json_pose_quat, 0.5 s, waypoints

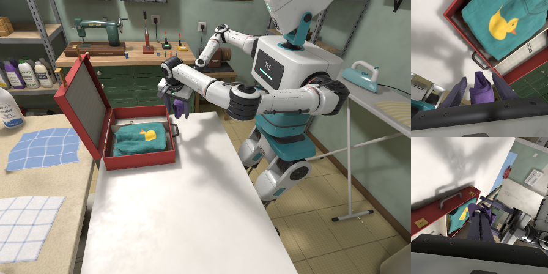R 470 -120 173, 52 78 -34, -15 48 87, 4. L 488 -86 149, -12 -33 -94, 83 -55 9, 75. Base. Camera 618 729 681, -24 -74 -63, -96 26 7
{"right": {"position": [0.470, -0.120, 0.173], "rotation": [0.271, 0.075, 0.815, 0.506], "gripper": 0.004}, "left": {"position": [0.488, -0.086, 0.149], "rotation": [0.121, 0.870, 0.459, -0.132], "gripper": 0.075}, "base": [0.000, 0.000, 0.000]}

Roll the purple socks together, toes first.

{"right": {"rotation": [0.272, 0.074, 0.815, 0.506], "gripper": 0.000}, "left": {"position": [0.484, -0.095, 0.153], "gripper": 0.072}}
